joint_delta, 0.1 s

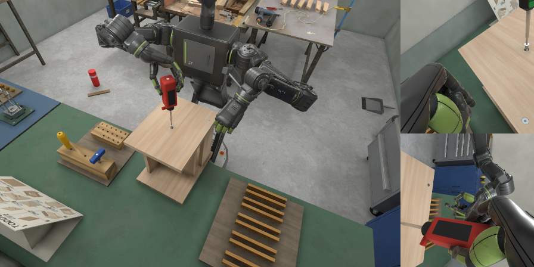R joints 107 18 -71 71 128 -73 -90, 498 69 1297, 47 48 -74, -72 69 -1, 37, tips 24 22 124, 20 73 125, 3 75 127, -13 70 121, -28 83 110. L joints 76 66 -47 116 84 -83 39, 455 246 1154, -4 -21 -98, -98 21 -1, 0, tips 21 -44 80, 18 -48 125, 7 -44 74, -10 -40 67, -22 -39 59. Torso joints 459. Base. Camera 995 379 1778, -60 -22 -77, -41 91 6

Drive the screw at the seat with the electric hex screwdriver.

R497502494506494507510485t506545479i500476493m502485496r500495499l500499500 L500500500499500500499500t500499501i499499500m500500500r500500500l500500500 B500500500
